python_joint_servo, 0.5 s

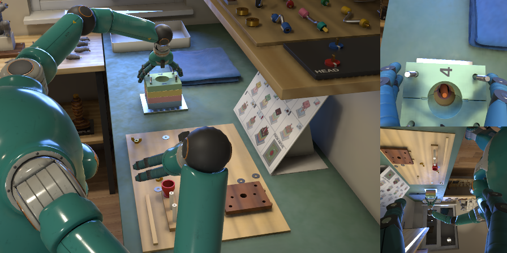R joints 41 66 39 128 131 -102 -105, 302 -243 332, 8 76 -64, -100 10 -1, 126, tips 0 -75 146, 12 74 147, -12 74 147. L joints 115 78 -119 63 -89 64 -1, 585 616 105, 10 46 -88, 98 -21 0, 126, tips 0 82 141, 12 -79 144, -12 -79 144. Torso joints 418. Base. Camera 27 -945 877, 34 78 -52, 91 -40 0
right.servo_j([0.715, 1.155, 0.681, 2.234, 2.291, -1.774, -1.837])
right.gripper.move(0.126)
right.move_thumb(0.000, -0.075, 0.146)
right.move_index(0.012, 0.074, 0.147)
right.move_middle(-0.012, 0.074, 0.147)
left.servo_j([2.004, 1.370, -2.081, 1.096, -1.548, 1.110, -0.024])
left.gripper.move(0.126)
left.move_thumb(0.000, 0.082, 0.141)
left.move_index(0.012, -0.079, 0.144)
left.move_middle(-0.012, -0.079, 0.144)
torso.move(0.418)
base.move(0.000, 0.000, 0.000)

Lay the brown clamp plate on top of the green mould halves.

left.servo_j([2.057, 1.391, -2.068, 1.101, -1.554, 1.169, -0.050])
left.move_thumb(0.000, 0.080, 0.143)
left.move_middle(-0.012, -0.080, 0.144)
